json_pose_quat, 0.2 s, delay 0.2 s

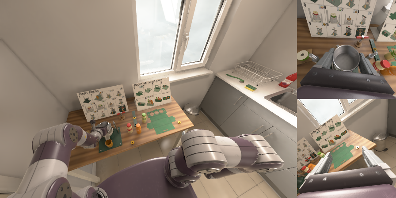R 210 -405 216, 92 -25 -29, -33 -90 -29, 94. L 515 163 174, 78 -18 -59, -22 -98 0, 74. Base. Camera 18 -28 874, 67 -24 -71, -34 -94 0
{"right": {"position": [0.210, -0.405, 0.216], "rotation": [0.015, -0.771, 0.227, -0.595], "gripper": 0.094}, "left": {"position": [0.515, 0.163, 0.174], "rotation": [0.051, 0.887, -0.098, 0.448], "gripper": 0.074}, "base": [0.000, 0.000, 0.000]}

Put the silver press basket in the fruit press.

{"right": {"rotation": [0.015, -0.771, 0.226, -0.595]}, "left": {"position": [0.514, 0.164, 0.169], "rotation": [0.050, 0.887, -0.097, 0.449], "gripper": 0.069}}
